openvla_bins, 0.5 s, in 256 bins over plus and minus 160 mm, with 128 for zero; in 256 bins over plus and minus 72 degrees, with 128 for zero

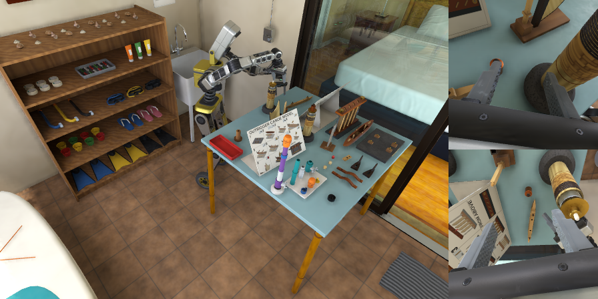R 387 -493 1960, 24 62 75, -74 -37 55, 74. L 447 -444 2213, -1 98 -21, -100 -1 0, 57. Base. Camera 2211, 0 -74 -68

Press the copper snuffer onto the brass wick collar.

128 128 128 128 128 128 171 165 170 135 153 132 130 133 128 128 128
